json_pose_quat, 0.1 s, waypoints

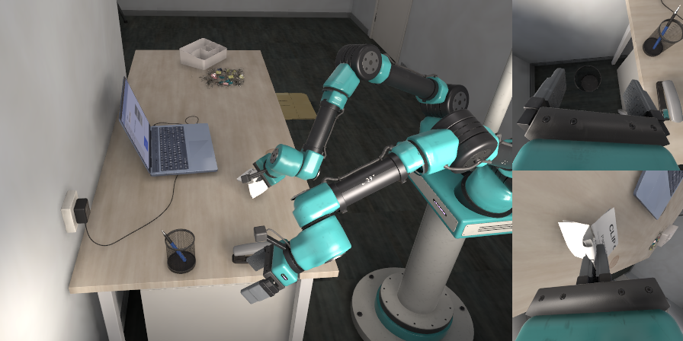R 737 -57 83, 27 -62 -74, 49 -57 66, 2. L 860 492 210, 76 -14 -64, -27 -95 -12, 94. Camera 1002 1141 965, -17 -80 -57, -98 17 4
{"right": {"position": [0.737, -0.057, 0.083], "rotation": [0.360, 0.887, 0.289, 0.034], "gripper": 0.002}, "left": {"position": [0.860, 0.492, 0.210], "rotation": [0.005, 0.892, -0.151, 0.427], "gripper": 0.094}}

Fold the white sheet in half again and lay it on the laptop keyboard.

{"right": {"position": [0.735, -0.088, 0.078], "rotation": [0.453, 0.885, 0.096, 0.040], "gripper": 0.005}, "left": {"rotation": [0.007, 0.891, -0.157, 0.427]}}
